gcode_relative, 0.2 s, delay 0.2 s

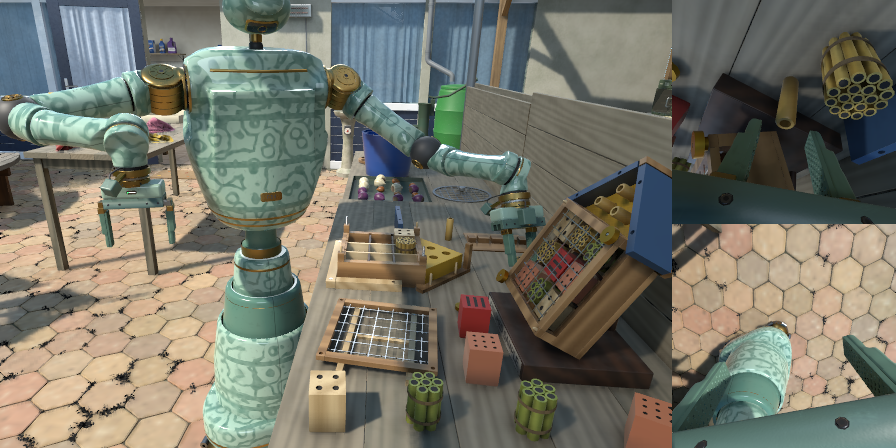R 346 -330 164, 0 0 -100, -20 -98 0, 110. L 609 460 94, 44 -7 -89, 14 99 -1, 44. Base. Camera 1301 -296 514, -87 37 -34, 39 92 1

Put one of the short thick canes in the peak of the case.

T2 G91 G1 X0.1 Y-0.5 Z-8.6
